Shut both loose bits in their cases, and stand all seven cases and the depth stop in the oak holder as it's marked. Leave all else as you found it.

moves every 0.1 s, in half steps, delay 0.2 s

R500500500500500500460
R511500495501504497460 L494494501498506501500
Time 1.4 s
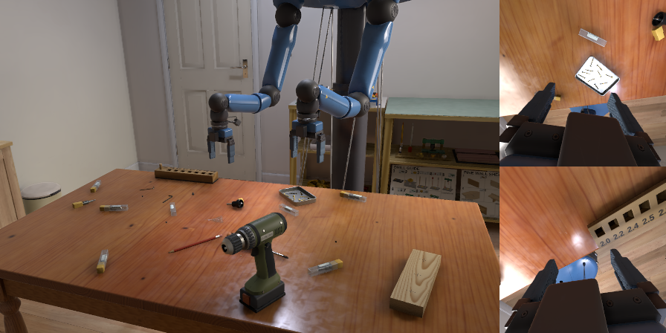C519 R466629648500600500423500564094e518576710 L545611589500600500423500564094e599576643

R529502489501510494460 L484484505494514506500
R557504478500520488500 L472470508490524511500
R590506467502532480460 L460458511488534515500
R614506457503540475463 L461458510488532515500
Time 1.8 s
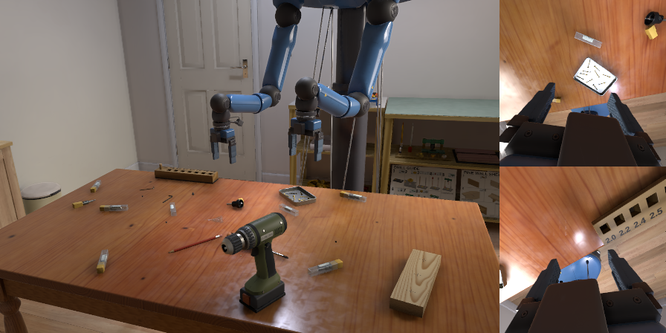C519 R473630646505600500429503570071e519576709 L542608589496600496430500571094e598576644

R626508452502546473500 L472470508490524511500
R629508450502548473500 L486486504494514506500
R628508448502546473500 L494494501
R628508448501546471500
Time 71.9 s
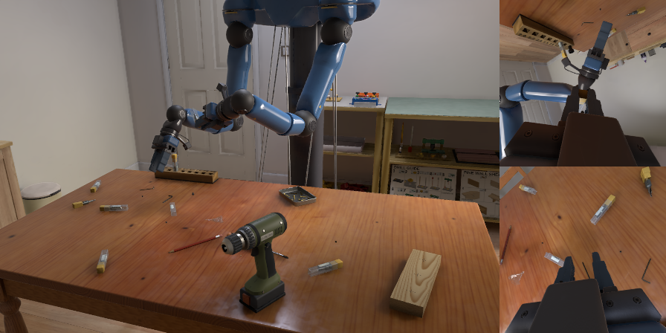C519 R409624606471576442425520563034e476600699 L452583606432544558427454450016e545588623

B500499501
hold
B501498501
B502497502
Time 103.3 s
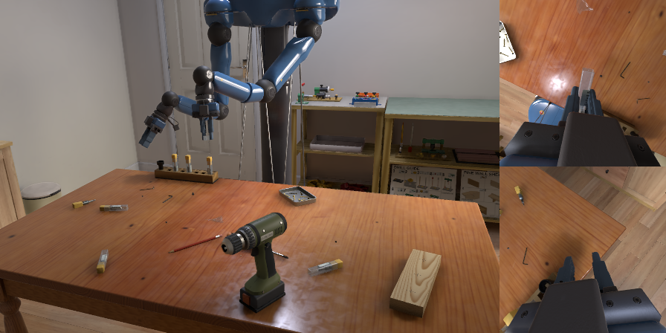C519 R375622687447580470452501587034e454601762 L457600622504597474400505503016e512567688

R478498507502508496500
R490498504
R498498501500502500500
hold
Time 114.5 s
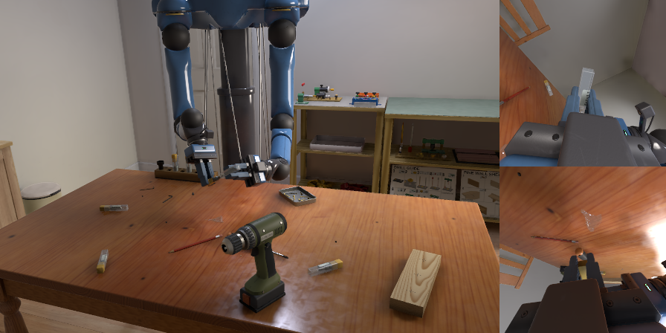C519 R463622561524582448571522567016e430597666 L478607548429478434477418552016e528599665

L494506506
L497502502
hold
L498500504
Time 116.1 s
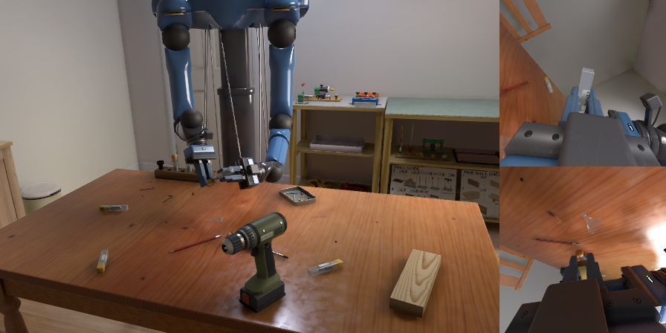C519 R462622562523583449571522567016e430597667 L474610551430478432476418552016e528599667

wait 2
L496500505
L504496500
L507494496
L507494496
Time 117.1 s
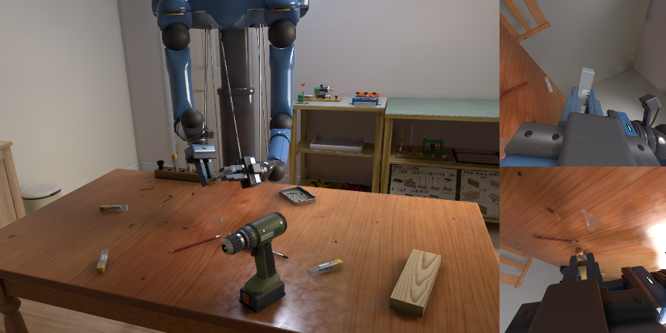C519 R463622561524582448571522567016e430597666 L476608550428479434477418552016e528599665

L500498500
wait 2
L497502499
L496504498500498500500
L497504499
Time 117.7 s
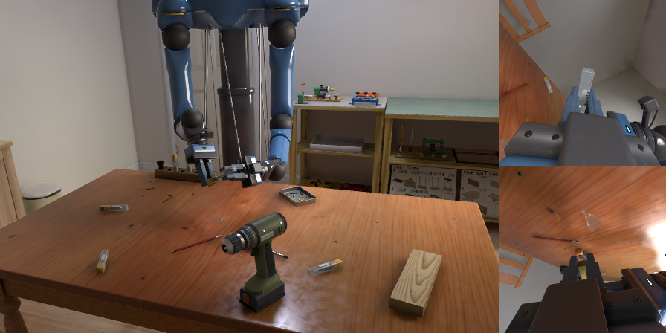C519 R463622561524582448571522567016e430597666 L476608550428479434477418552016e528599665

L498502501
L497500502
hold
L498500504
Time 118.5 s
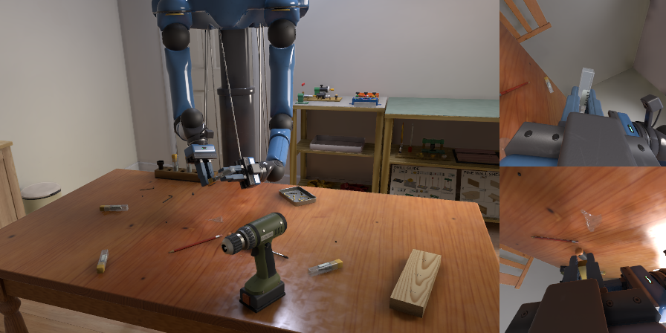C519 R463622561524582448571522567016e430597666 L475609550429479433476418552016e528599666

L497502502
L492502503
L492502505
L491502508
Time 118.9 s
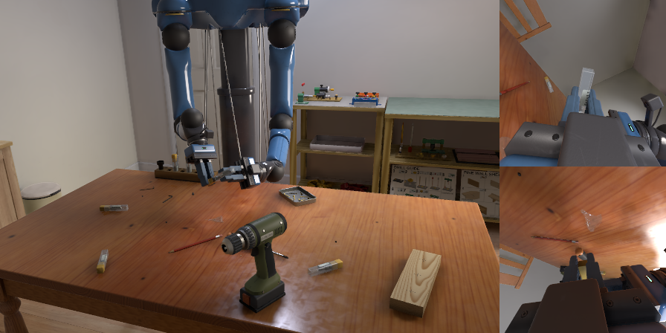C519 R463622561524582448571522567016e430597666 L474609551429479433476418552016e528599666

L493504507
L495502503
hold
hold
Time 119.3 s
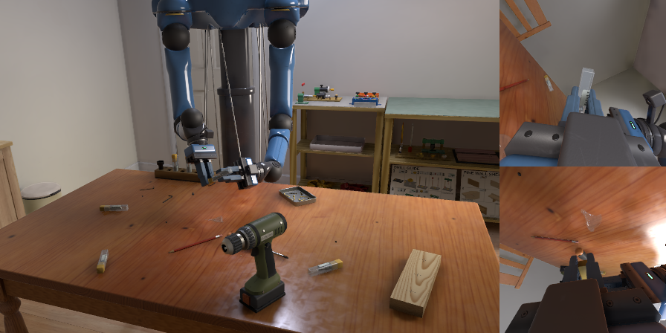C519 R463622561524582448571522567016e430597666 L473610552429479433476418552016e528599667

L500498504495496503500
L501498509492492503500
L499500513493492500500
R502498499499500498500 L497500511494494499500
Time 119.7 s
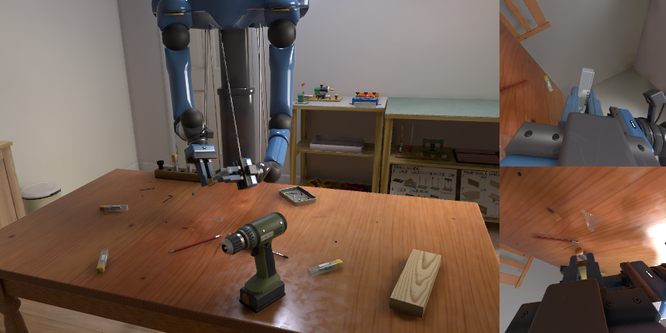C519 R463622561524582448571522567016e430597666 L473610552431476432476419553016e527600668

L497502507
R502498496 L497502502
L496504498
L494506494
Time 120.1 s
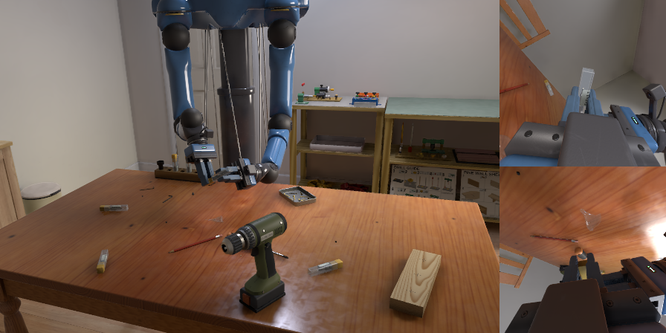C519 R463622561525581447571522567016e430597666 L472611554433475430473420554016e527600669

L494506494
L494506494
R506494501 L495506496503504501500
R507492500 L494506499506506499500
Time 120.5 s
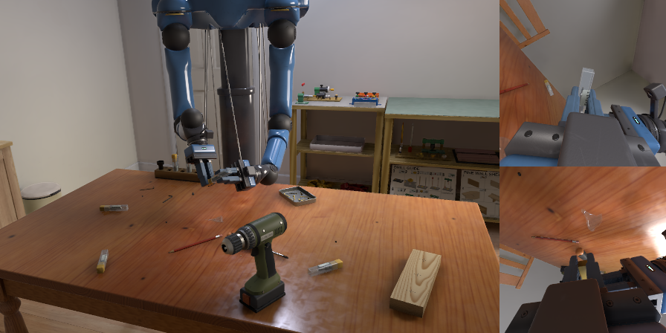C519 R463622561524582447571522567016e430597666 L472611552433474431474420555016e527599667

R507490500496496498500 L494506501506508499500
R507490500 L496504505506508499500
R509490499 L495504508506506499500
R508488497498498497500 L494506509
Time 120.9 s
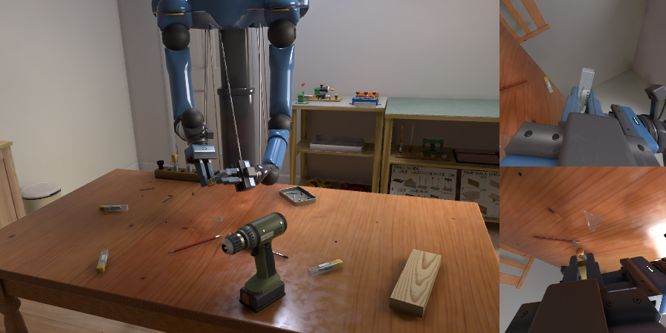C519 R463622561524582447571523567016e430597666 L471612552430477433477418553016e527599666

R507490496 L493506507502504499500
L494506506
R506492494496500498500
hold
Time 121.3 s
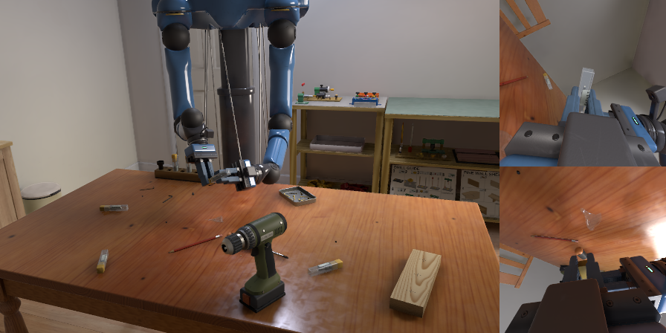C519 R463621561525581447571522567016e430597666 L471612553428478434478417552016e527599666

hold
R503494498 L491508508
R502496499 L486510511500500500500
R503494498 L487512513
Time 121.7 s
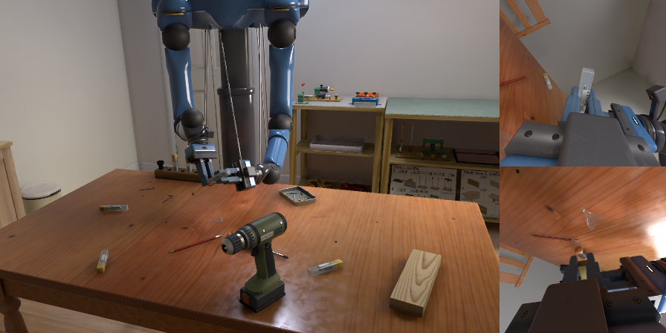C519 R463621561525581447571522567016e430597666 L471612553428478434478417552016e527599666

L487510513501502497500
L488510510500502496500
R508492495 L489508509498502497500
R509488492 L490510511
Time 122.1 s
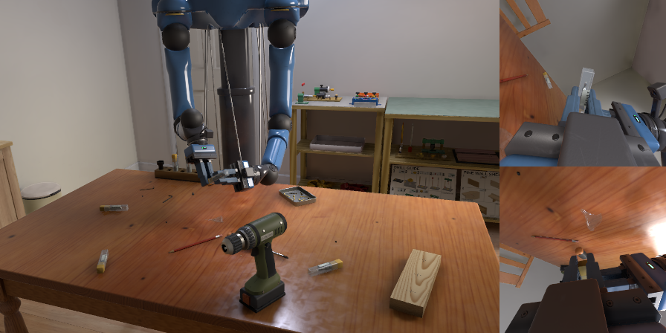C519 R463622561524581447571522567016e430597667 L469613554429478433477418552016e527600667

R511484491495498496500 L489512512503502501500
R514482489 L487516513506504501500
R516480488491498494500 L486518516509508499500
R519476486 L485518517508512497500
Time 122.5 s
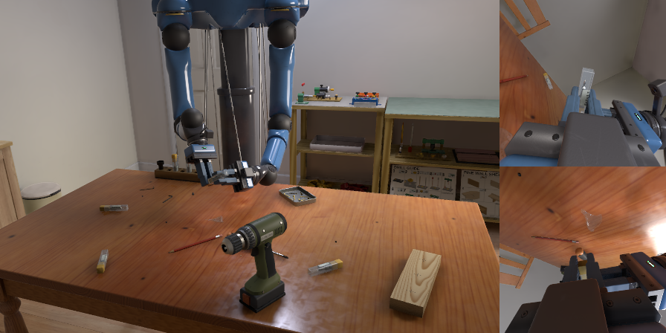C519 R463622561524582447571522567016e430597666 L469613554430477432477418552016e527600668

R520472483489496493500 L481522519508514495500
R522470479487494491500 L479524520506514491500
R524468478486494490500 L477526524504512491500
L477526524503510493500
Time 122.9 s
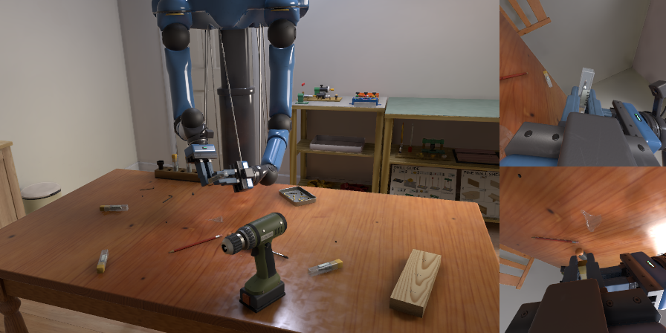C519 R463622561524582448571522567016e430597666 L469614554428479434478417551016e527599667

L478526525504508495500
R520472483489496493500 L482522521503506498500
R515478486492498495500 L486516516502506499500
R511486491495500496500 L490510511501504497500
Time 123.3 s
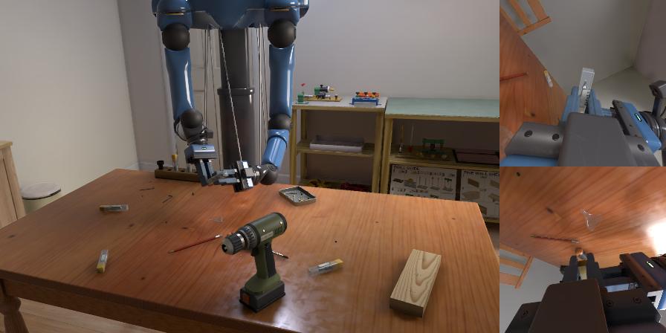C519 R463622561525581447571522567016e430597666 L469613555429478433477417551016e527600667

R506492494496500498500 L494504506501502497500
R503498498499500498500 L497500502500500500500
R500500500500500500500 L500498500498500501500
R498502501 L500496500498500501500
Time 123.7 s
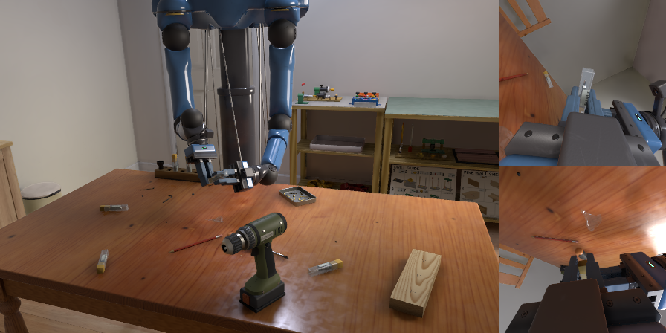C519 R463622561524581447571522567016e430597666 L469613554429478433477417551016e527600668

hold
R500502500 L500498500
R500500500
hold
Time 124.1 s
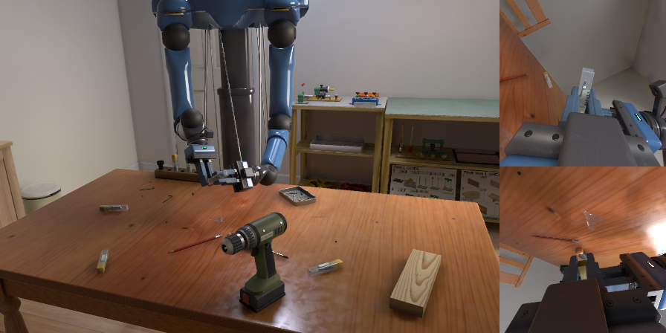C519 R463622561524581447571523567016e430597666 L469613554429477433477418552016e527599667

hold
hold
R501500502502500499510
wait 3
L498500501
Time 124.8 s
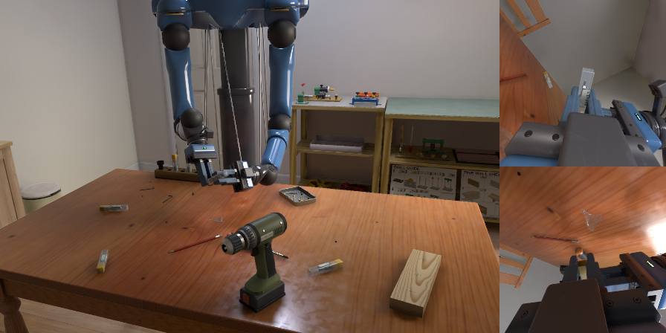C519 R463622561524582448571522567026e430597666 L469613554429477433478418552016e527599667

hold
R500498500496500498500
R502498499490498492500
R502498499482494483500
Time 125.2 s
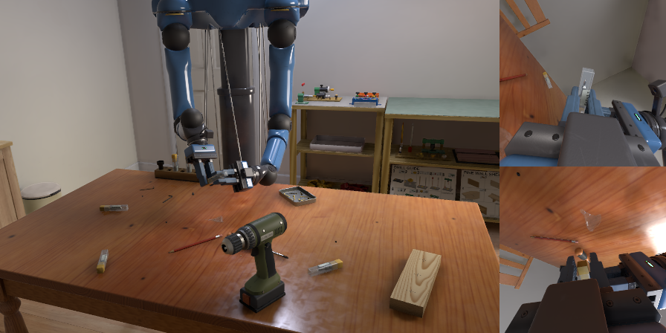C519 R463622561525581447571522567026e430597667 L469613554429477433478418552016e527599667

R501496502471490473500
R501494502463488467500
R501492502461488463500
R501490502461488463500
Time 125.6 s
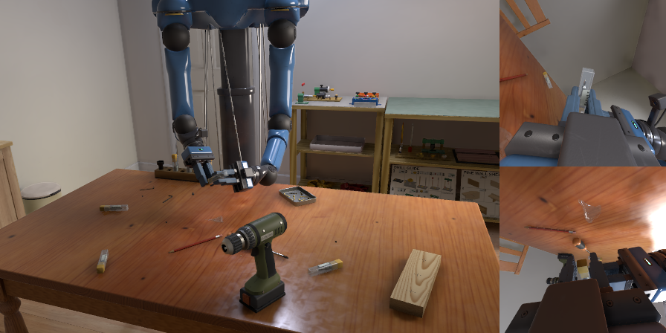C519 R464621561543563435570522568026e426600677 L469613554429477433478418552016e527599667

R500490504462488465500
R498492504466490469500
R497494502476494477500
R500494500486496485486
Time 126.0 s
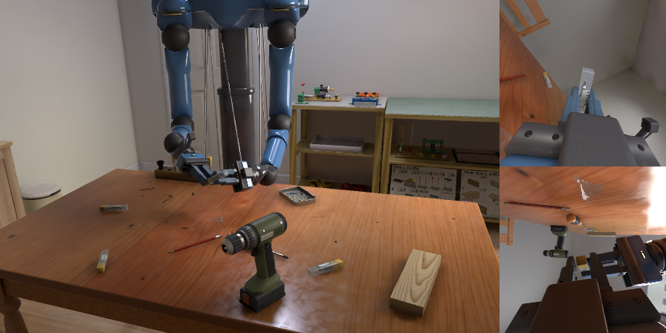C519 R463619562561530427570522567026e424601685 L469613554429477433478418552016e527599667

R501496502
hold
hold
hold
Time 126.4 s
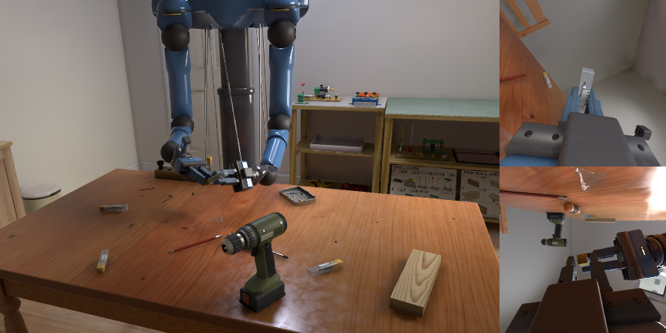C519 R463619562564521426571522567021e424601685 L469613554429477433478418552016e527599667

hold
hold
hold
L500500500500500500512
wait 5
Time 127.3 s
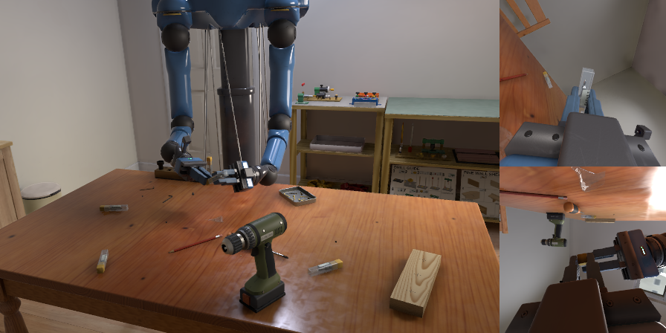C519 R463619562564521426571522567016e424601685 L469613555429477433478418552020e527599667

L505500504
L514504515
L526506526
L538508538
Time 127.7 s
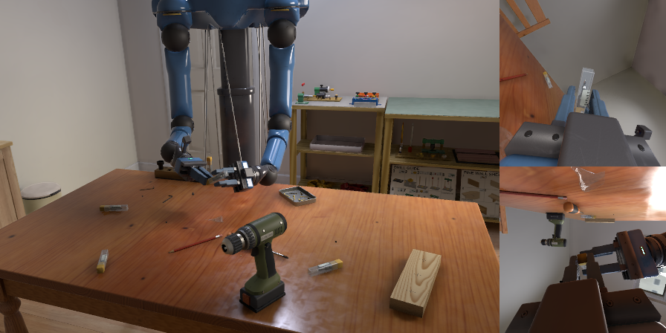C519 R463619562564521426571522567016e424601685 L470613555429477433478418552028e527600669

R501502494497498507500 L546498554
R501508483497494521500 L548480576
R504516465493488542500 L544464586
R504528443489480568500 L538458583
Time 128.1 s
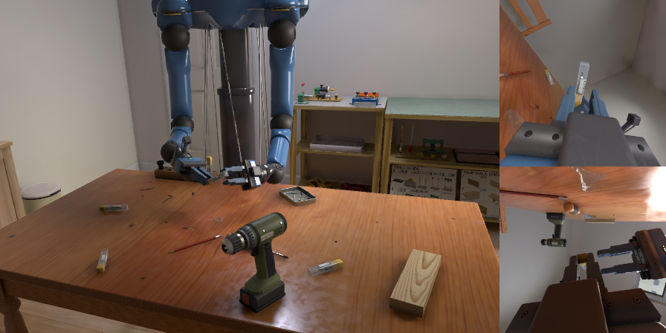C519 R463619561564523427569525568016e424601683 L478614565429478433477417552028e531601683

R502536428488474586500 L527464566
R498536426487474588500 L518476543
R497530438487480574500 L511486521
R497520457491486550500
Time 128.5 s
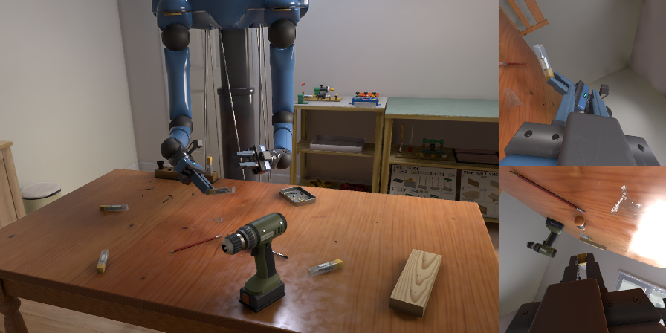C519 R464625548556549433534560572016e426597664 L486606582429478433477417552028e532600700

R498510478496492528500
R499502494499498513500 L499498503
hold
R500498500
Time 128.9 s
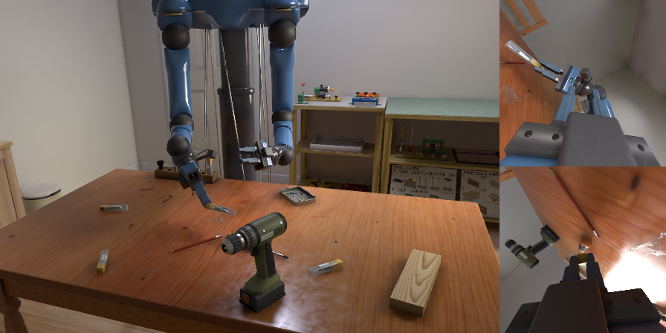C519 R464630539543562435504571570016e428594657 L486605583429477433478417552028e532600701

hold
B499500499
B491501493
B478503482
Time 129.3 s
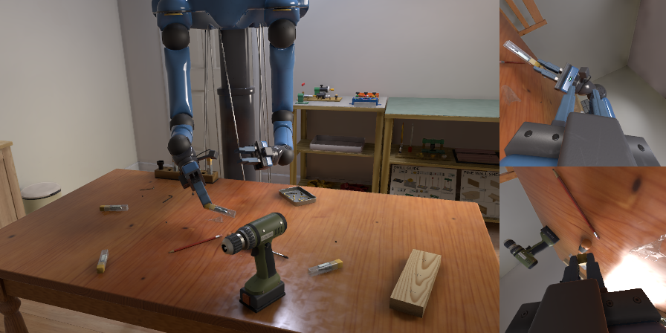C519 R464630539542563434504571570016e428594657 L486605584429477433478418552028e532600701

B463506470
B451508461
B444509455
B442509453
